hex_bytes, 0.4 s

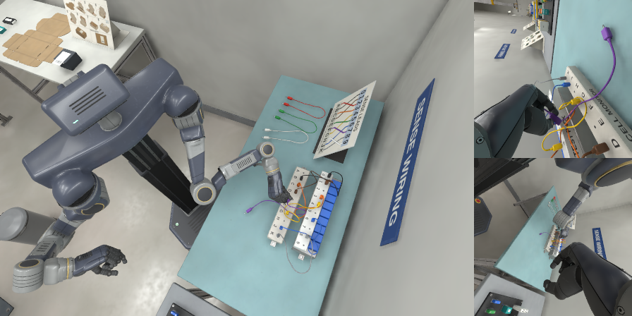R -496 874 51, 47 82 -33, 58 0 81, 14, tips 15 26 124, 15 68 125, 6 43 74, -10 40 66, -22 39 59. L 87 1090 324, 67 67 -33, 41 5 91, 0, tips 1 -41 122, 18 -53 124, 6 -45 63, -10 -43 55, -22 -42 51. Base. Camera 1222, -11 89 44, 99 12 0

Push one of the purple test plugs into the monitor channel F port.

8038027FC800800800DA58008008008008008008008008008008008008008008009598279CE8187C886BFF78677C97EE80C82D7F2800800800800800800800800800800800800
